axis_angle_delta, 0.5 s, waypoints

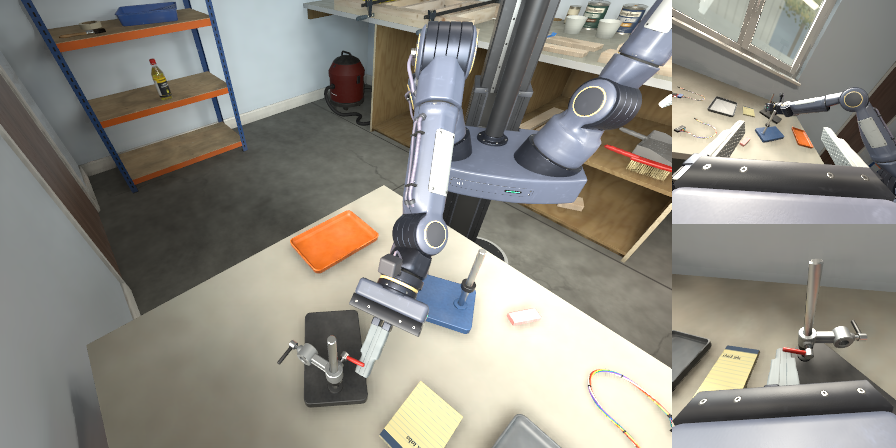R 777 -200 64, 85 -18 -50, -20 -98 0, 0. L 345 232 297, 65 -76 -7, -69 -62 38, 110. Camera 981 -163 550, -69 -25 -68, -31 95 -3

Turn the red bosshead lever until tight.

right position: -0.4 -1.6 3.6; rotation: -0.04 -0.02 -1.00 2.3; gripper: 0.0
left position: 0.0 0.0 0.0; rotation: 0.36 -0.91 -0.22 0.1
